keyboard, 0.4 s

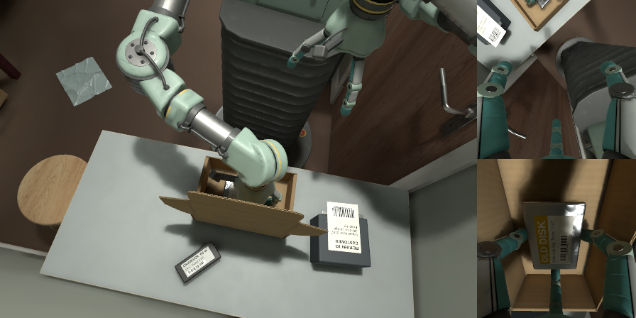R 59 696 184, 0 100 0, 65 0 76, 88, tips 0 -57 147, 45 24 147, -43 22 146. L 203 432 365, 0 100 0, -94 0 33, 142, tips 0 82 147, 71 -41 147, -71 -41 147. Base. Camera 1534, 4 92 38, 100 -4 0

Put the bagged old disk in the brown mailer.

R> d1 f13 x13 thumb 0 -16 0 index 19 13 3 middle -17 11 3
